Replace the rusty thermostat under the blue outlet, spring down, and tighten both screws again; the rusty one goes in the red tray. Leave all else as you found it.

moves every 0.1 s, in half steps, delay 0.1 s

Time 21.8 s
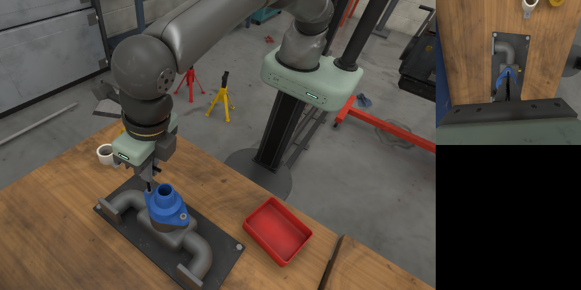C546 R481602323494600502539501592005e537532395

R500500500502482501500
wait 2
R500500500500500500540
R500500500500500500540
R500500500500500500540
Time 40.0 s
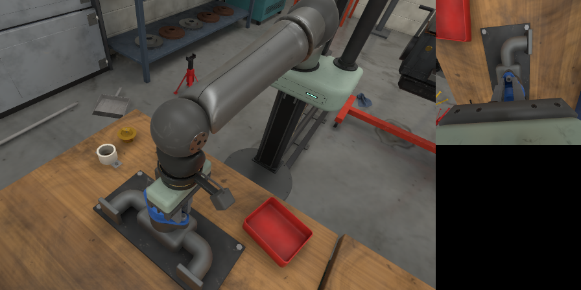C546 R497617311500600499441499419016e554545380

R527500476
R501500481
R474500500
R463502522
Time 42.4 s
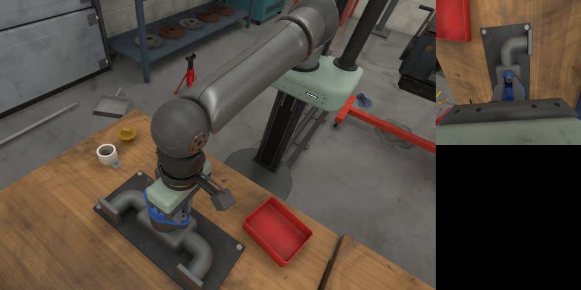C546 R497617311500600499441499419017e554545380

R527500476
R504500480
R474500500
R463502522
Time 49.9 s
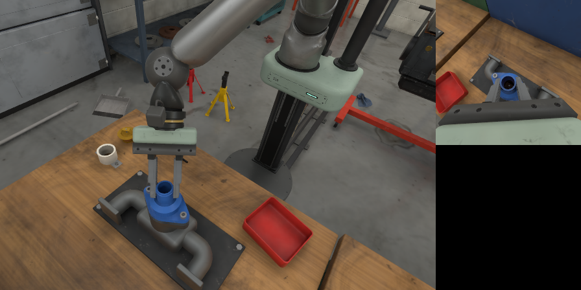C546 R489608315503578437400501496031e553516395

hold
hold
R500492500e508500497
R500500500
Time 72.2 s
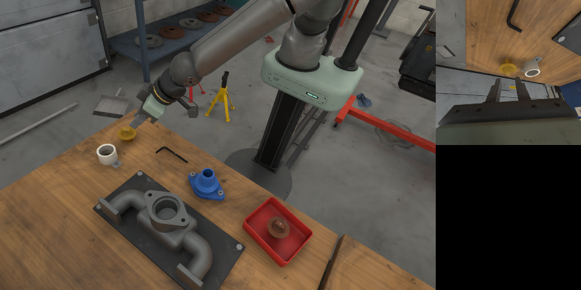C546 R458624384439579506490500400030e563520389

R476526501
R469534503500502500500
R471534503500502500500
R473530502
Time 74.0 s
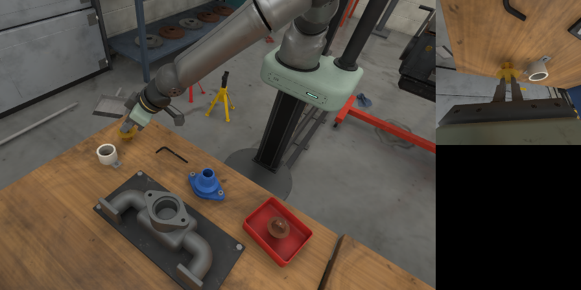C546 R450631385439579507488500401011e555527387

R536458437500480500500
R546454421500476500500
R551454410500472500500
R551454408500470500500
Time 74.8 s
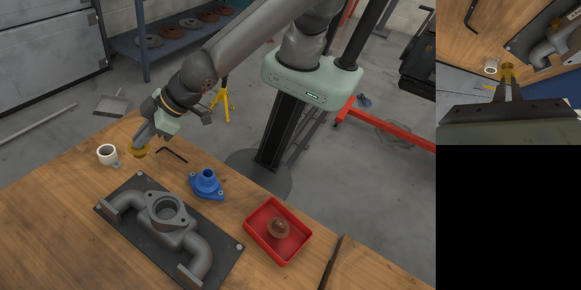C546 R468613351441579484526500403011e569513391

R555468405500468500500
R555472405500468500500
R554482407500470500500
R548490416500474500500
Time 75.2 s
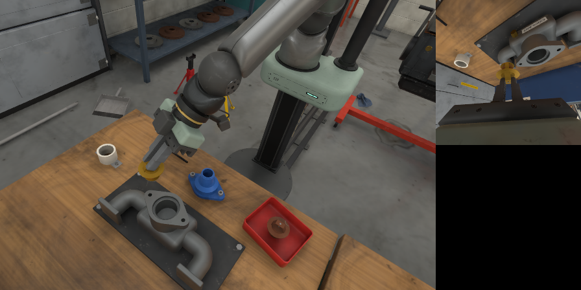C546 R480606330447579470549500413011e571510393

R537506439498482499500
R520518465498488499500
R508514486
hold
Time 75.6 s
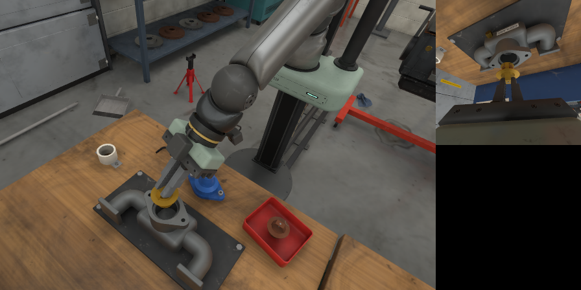C546 R487606316452579462561500421011e571512392

hold
hold
R500518500
R502534501
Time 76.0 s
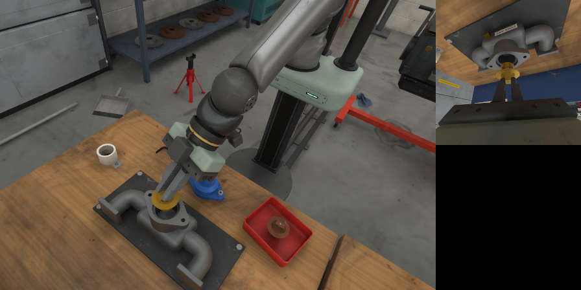C546 R488607316452579462562500421011e570512392

R499540502
R499538502
R502532501
R503524499500500500519
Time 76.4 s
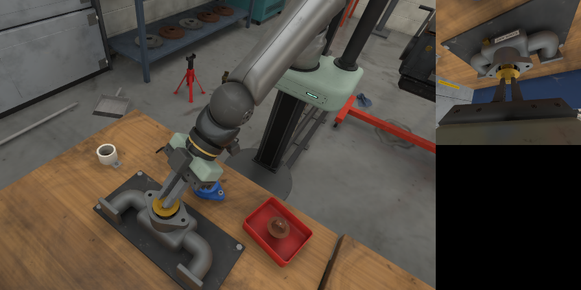C546 R488615316452579462562500421011e569516389

R500512500
hold
hold
hold
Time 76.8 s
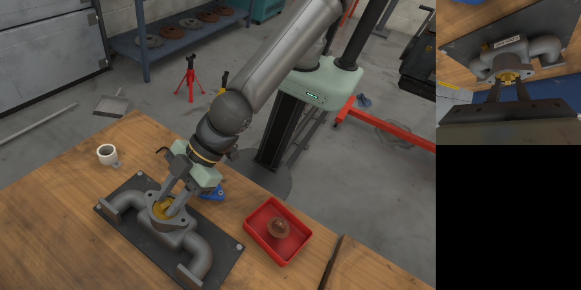C546 R488618316452579462562500421030e568517388

hold
R505484504
R512472509
R519470518
R524478527500502500524
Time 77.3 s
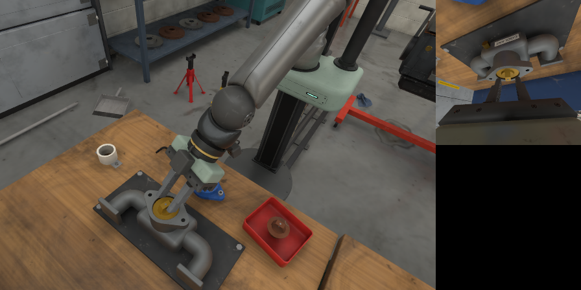C546 R489615317452579462562500421030e570515390

R538486541499504502500
R553496557499508502500
R562506567500510500500
R562512572500510500500
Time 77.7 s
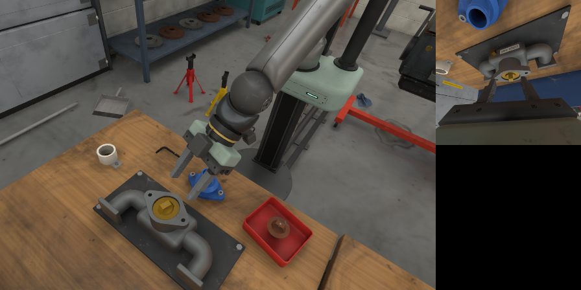C546 R498612326450578463559500419054e578507394

R559518573501510503500
R558522570501510503500
R550530563500508500500
R537534553500508500500
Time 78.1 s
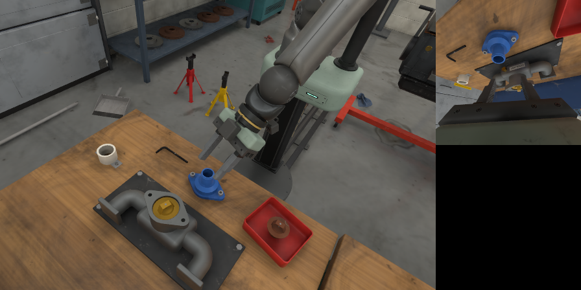C546 R511615341447578467553500415054e591503398

R519532533
R506528513500502500500
R496516505500502500500
R498506499
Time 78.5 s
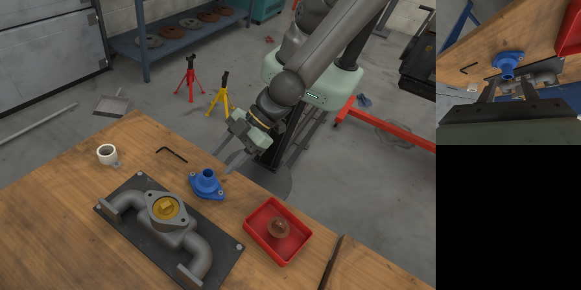C546 R516622349445578468550500413054e593504397

hold
hold
R490512494
R481526488
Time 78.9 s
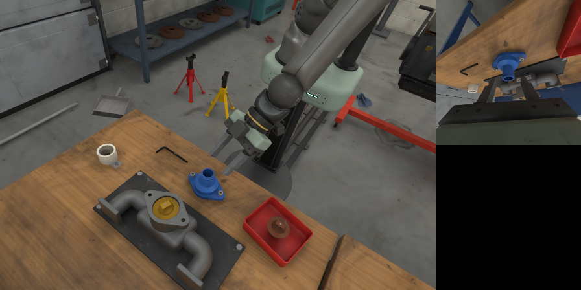C546 R516623349445578469549500413054e594504396

R475536486
R475536486500498500500
R479530487
R482524491
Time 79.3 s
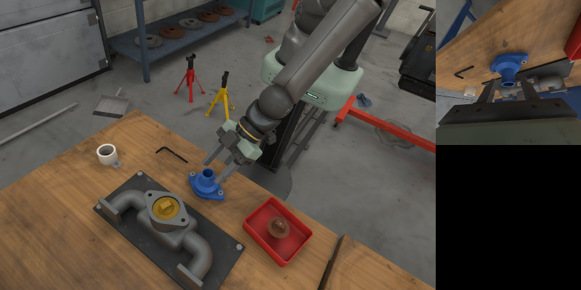C546 R511630346445578469550500413054e587510392

R491514494
hold
hold
R499498502500500500460
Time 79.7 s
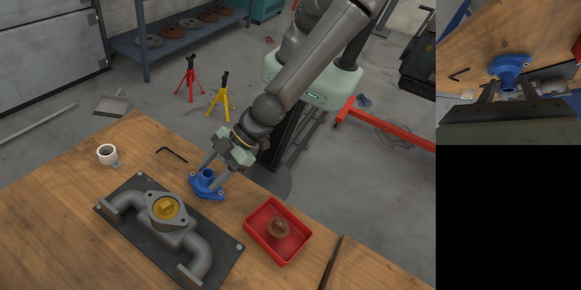C546 R509633345445578469550500413054e584512390

R500500500500500500460
R500500500500500500460
R500500500500500500490
R500500500500500500490
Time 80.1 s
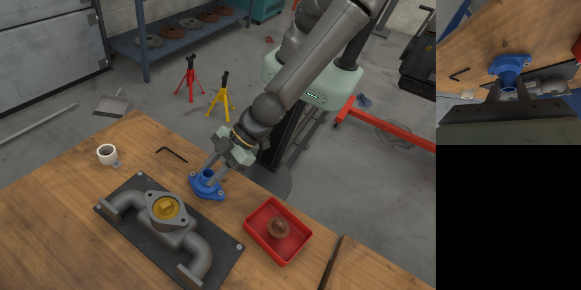C546 R509633345445578469550500413031e584512390

R500500500500500500490
hold
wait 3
R500480500
R499456497
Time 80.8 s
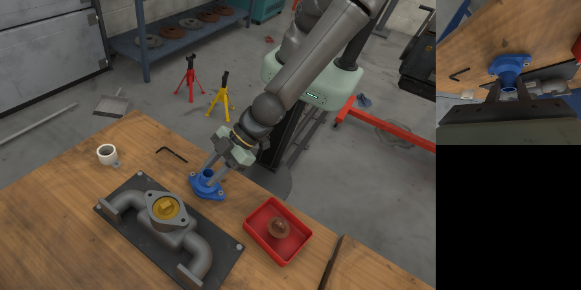C546 R509633345445578469550500413031e584512390

R491428486500496500500
R481412471500494500500
R469408458500492500500
R461416446500490500500
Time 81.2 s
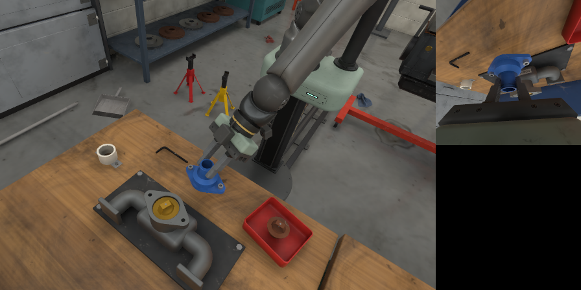C546 R507619342446578467552500415031e586505396

R452428436500490500500
R449440428499490502500
R447460423499488502500
R447478423498490499500
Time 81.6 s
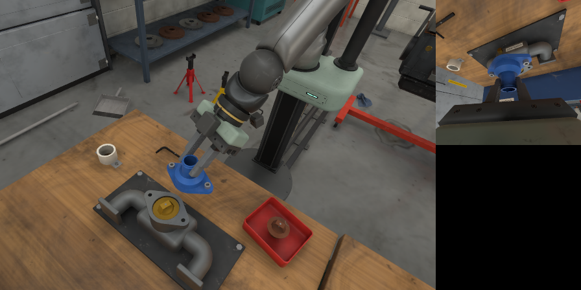C546 R497603328449578464558501419031e581503398

R457498444498492499500
R476512467
R491512486499498502500
hold
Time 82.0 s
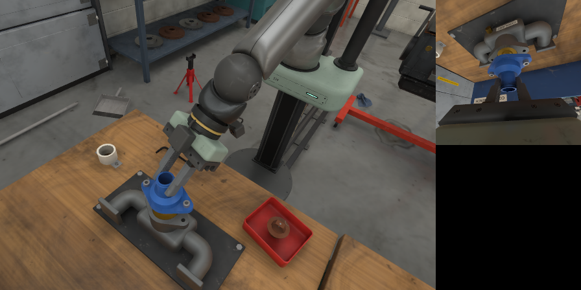C546 R488601316451578461563500422031e571509394

hold
hold
R500514500
R500528500
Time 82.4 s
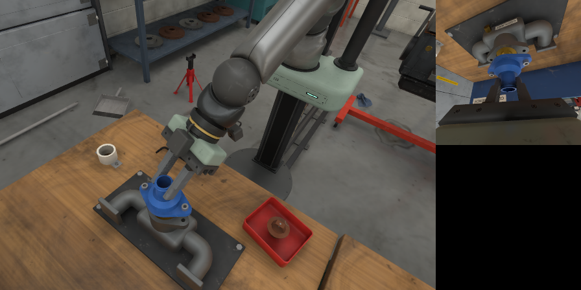C546 R487602315451578460563500423031e571510394

R500530500
R502522501
R501516503500506500500
R499510502500512500500
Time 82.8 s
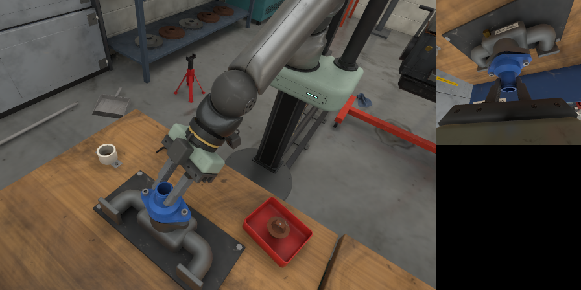C546 R487608315451578460563500423031e569512392

R500504500500518500500
R500502500500522500500e550534470
R500502500500524500500
R499502502500522500500
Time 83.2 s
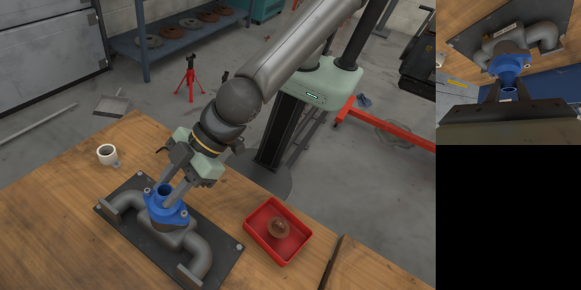C546 R487609316447578467553500415031e577517387

R500500500498510499500
R500500500500496500523
R500500500500494500500
hold
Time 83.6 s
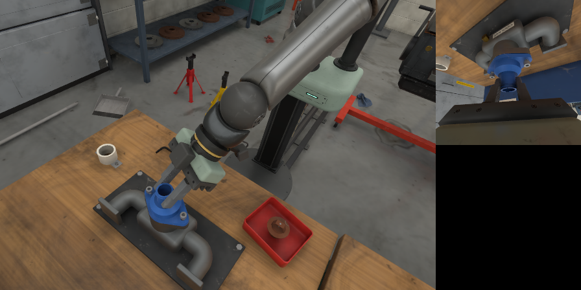C546 R487609316444577470548500412037e580520385

hold
hold
hold
R510486506
R520474510
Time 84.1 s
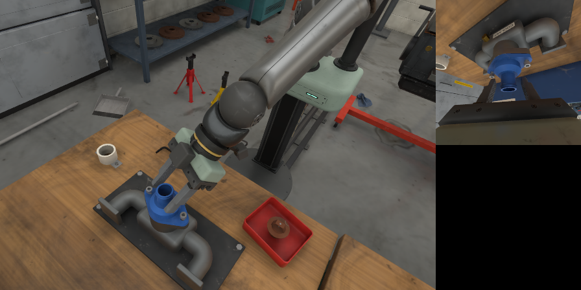C546 R487609316445577469549500413054e580519385

R523468513
R521472513501504496500
R519480505504516491500
R518490498508530484461
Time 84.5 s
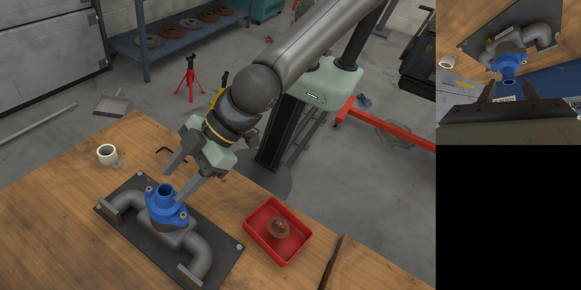C546 R492602319446579471547499412054e584514388

R518502488510546474500
R518510481510560465500
R519518479507566460500
R520522478502568458500
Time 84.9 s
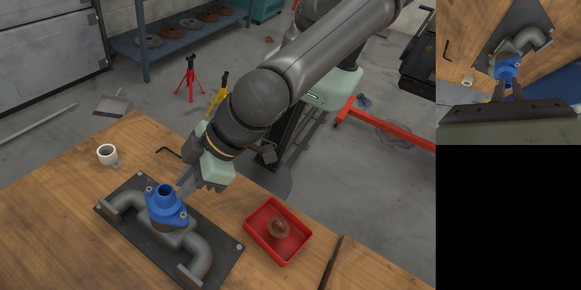C546 R496603315458591495510499401015e584525382

R518524477495568459500
R517524474492566460500
R517526474488558465500
R511528478486550471500
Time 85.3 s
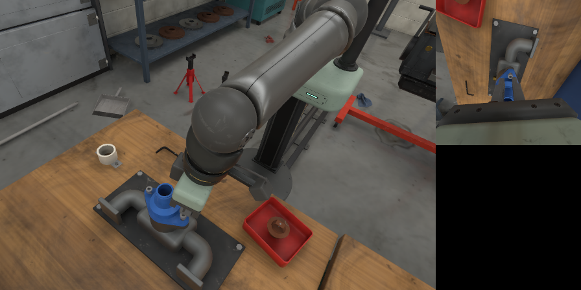C546 R500608310487599505460500408015e565541378

R508526486488534480500
R502526494493516491500
R501526496497506497500
R501524498
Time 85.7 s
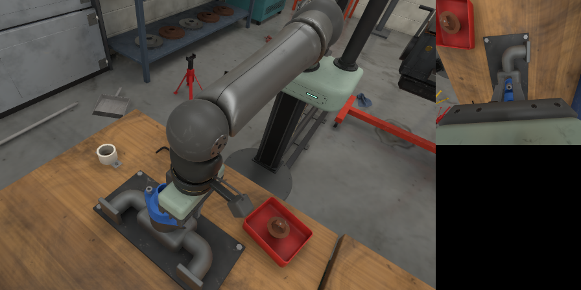C546 R502614307500600500441500419015e557546379

R498516499
hold
hold
hold
R504500506
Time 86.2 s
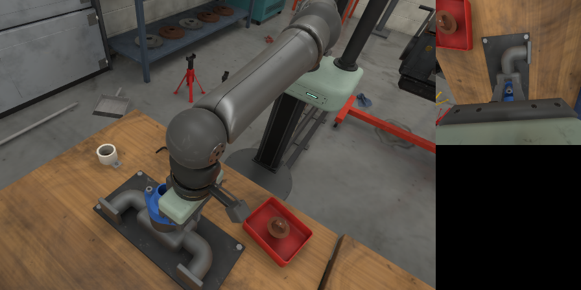C546 R502617307500600500441500419015e556548379

R504502512
R485500522
R466500525
R457500515
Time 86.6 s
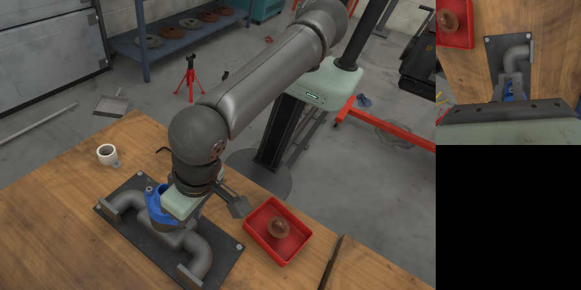C546 R502617309500600499442500419015e558545379

R459500505
R500498483
R531498469
R533500483
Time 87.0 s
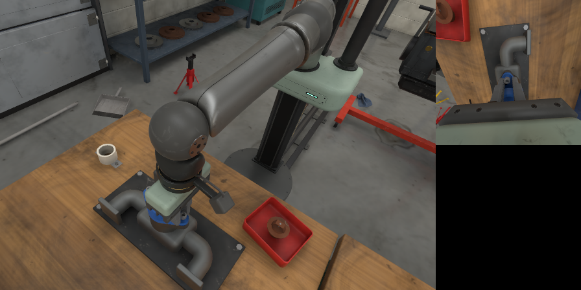C546 R497617310501600500441501419017e553549380

R520500504
R491500522
R468498526e497492503
R459500516
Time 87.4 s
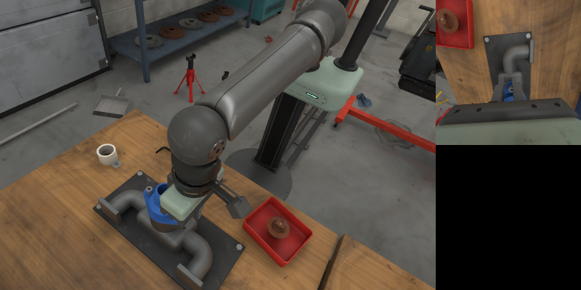C546 R502617309500600499442499419016e558545379

R465500506
R507498477
R531500469
R533500481
